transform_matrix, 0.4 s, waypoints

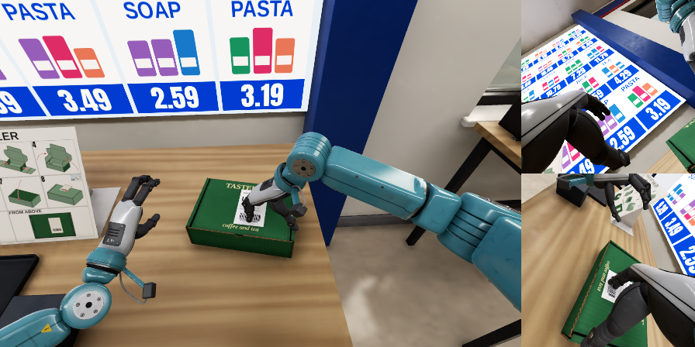R 491 -124 109, -12 -17 -98, 59 78 -21, 96, tips 15 -12 123, 21 104 125, 4 106 125. L 562 130 173, 83 -36 -42, -39 17 -91, 73, tips 15 -3 124, 21 -91 125, 4 -91 125. Base. Head -13 44. Camera 150 -19 612, 70 -17 -69, -23 -97 0
right matrix: -0.802 0.586 -0.120 0.491 0.598 0.783 -0.170 -0.124 -0.005 -0.208 -0.978 0.109; gripper: 0.096; thumb: 0.015 -0.012 0.123; index: 0.021 0.104 0.125; middle: 0.004 0.106 0.125
left matrix: -0.395 -0.387 0.834 0.562 -0.919 0.168 -0.357 0.130 -0.002 -0.907 -0.422 0.173; gripper: 0.073; thumb: 0.015 -0.003 0.124; index: 0.021 -0.091 0.125; middle: 0.004 -0.091 0.125
base: 0.000 0.000 0.000
head: -0.232 0.767

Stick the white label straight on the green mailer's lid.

right matrix: -0.801 0.585 -0.124 0.455 0.598 0.784 -0.167 -0.179 0.000 -0.208 -0.978 0.171; thumb: 0.015 -0.013 0.123; index: 0.021 0.106 0.124
left matrix: -0.395 -0.386 0.834 0.562 -0.919 0.168 -0.357 0.129 -0.002 -0.907 -0.422 0.173
